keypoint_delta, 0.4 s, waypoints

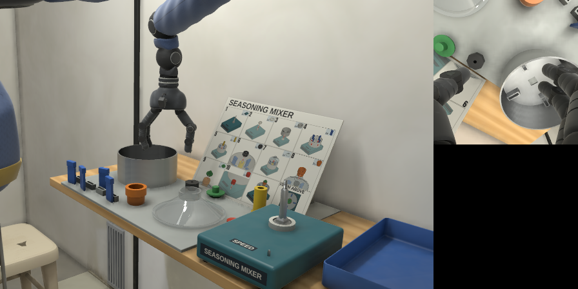R -134 372 1419, 0 100 -1, -98 1 21, 108, tips 0 -66 177, 15 65 178, -15 65 178. Base. Camera 523, 1 25 97, 100 -5 0

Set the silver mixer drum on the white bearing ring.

R438519575496500501506500504t500500500i500500500m500500500 B500500500
